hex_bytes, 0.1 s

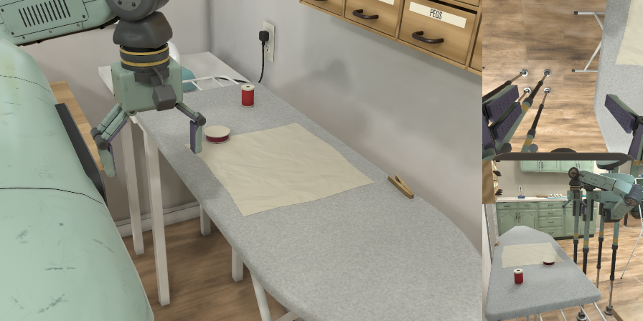R -124 382 672, 0 100 0, 90 0 44, 120. Camera 1429, 0 49 87, 100 -1 0

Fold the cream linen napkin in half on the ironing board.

8018017FF7FF80180148A
